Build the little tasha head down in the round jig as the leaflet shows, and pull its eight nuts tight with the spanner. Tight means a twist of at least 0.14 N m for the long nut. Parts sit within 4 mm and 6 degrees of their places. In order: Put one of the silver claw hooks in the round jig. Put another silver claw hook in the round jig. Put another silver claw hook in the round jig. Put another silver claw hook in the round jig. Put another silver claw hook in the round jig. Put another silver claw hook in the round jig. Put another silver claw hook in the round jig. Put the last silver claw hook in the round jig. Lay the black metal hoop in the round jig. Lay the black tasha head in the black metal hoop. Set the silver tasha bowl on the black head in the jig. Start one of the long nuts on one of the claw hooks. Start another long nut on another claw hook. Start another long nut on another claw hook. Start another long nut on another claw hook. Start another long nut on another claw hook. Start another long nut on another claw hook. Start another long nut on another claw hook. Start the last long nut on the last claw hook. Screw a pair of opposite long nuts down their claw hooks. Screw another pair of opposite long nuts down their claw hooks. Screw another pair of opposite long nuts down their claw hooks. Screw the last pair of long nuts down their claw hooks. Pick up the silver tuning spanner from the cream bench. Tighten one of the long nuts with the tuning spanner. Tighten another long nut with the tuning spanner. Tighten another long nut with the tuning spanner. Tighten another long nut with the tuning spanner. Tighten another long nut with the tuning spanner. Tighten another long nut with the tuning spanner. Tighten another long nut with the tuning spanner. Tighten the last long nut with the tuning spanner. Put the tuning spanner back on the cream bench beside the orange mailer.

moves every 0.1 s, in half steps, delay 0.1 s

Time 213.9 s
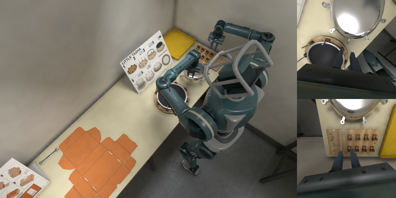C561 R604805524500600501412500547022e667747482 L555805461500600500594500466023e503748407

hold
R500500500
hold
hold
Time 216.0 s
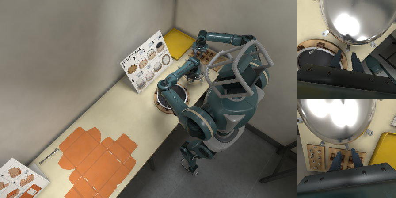C561 R574822519499600499405499531030e644757489 L556822462500600501595500469032e505757407

R497532501501500498500 L504530501
R496530502503498499500 L503530499
R499530502 L503530499
R500526500 L503526499e506504502
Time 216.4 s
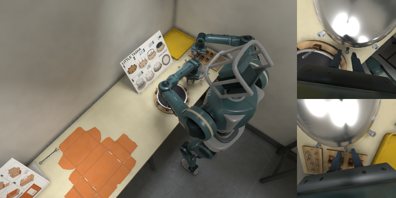C561 R574828519500600500405500531030e642758489 L556828462500600500595500469032e506761407

R500514500 L500514500e502498501
R500504500500500500470 L498504499500500500469e500500500
L500500500
hold
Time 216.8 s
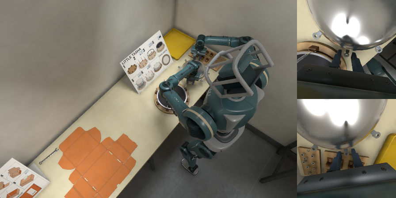C561 R574832519500600500405499531028e641760489 L557832462500600500595500468027e507762407

hold
hold
hold
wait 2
R500482500 L500480500
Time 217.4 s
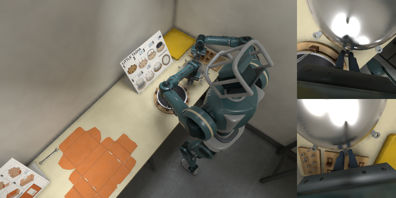C561 R574832519500600500405499531014e641760489 L557831462500600500595500469015e507762407

R500460500 L500458500
R500442500 L500442500
R500432500 L500432500
R500430500 L499428502
